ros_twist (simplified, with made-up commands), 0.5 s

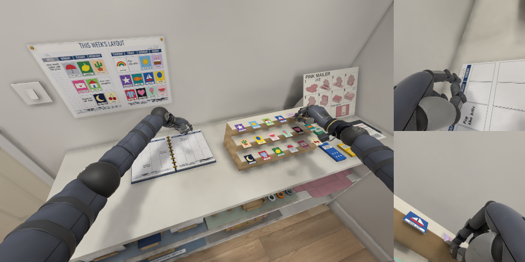R 636 -571 166, 70 10 -71, 70 10 71, 0, tips 15 42 123, 16 53 125, 6 44 71, -10 40 63, -21 39 56. L 720 -29 47, 2 -2 -100, -74 67 -3, 0, tips 33 -78 95, 29 -110 122, 6 -41 64, -10 -37 59, -22 -38 54. Base. Head -9 42. Camera 133 -13 606, 73 -11 -67, -15 -99 0

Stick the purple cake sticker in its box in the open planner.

right_twist: {linear: {x: -0.006, y: 0.000, z: 0.052}, angular: {x: 0.00, y: 0.00, z: 0.00}}
right_gripper: {position: 0.000}
right_thumb: {thumb_x: 0.000, thumb_y: 0.000, thumb_z: 0.000}
right_index: {index_x: 0.000, index_y: 0.000, index_z: 0.000}
right_middle: {middle_x: 0.000, middle_y: 0.000, middle_z: -0.008}
right_ring: {ring_x: 0.000, ring_y: 0.000, ring_z: -0.006}
right_little: {little_x: -0.001, little_y: 0.001, little_z: -0.004}
left_twist: {linear: {x: 0.000, y: 0.000, z: 0.000}, angular: {x: 0.00, y: 0.00, z: 0.00}}
left_gripper: {position: 0.000}
left_thumb: {thumb_x: 0.000, thumb_y: 0.000, thumb_z: 0.000}
left_index: {index_x: 0.000, index_y: 0.000, index_z: 0.000}
left_middle: {middle_x: 0.000, middle_y: 0.000, middle_z: 0.000}
left_ring: {ring_x: 0.000, ring_y: 0.000, ring_z: 0.000}
left_little: {little_x: 0.000, little_y: 0.000, little_z: 0.000}
cmd_vel: {linear: {x: 0.000, y: 0.000}, angular: {z: 0.000}}
head: {pan: 0.00, tilt: 0.00}
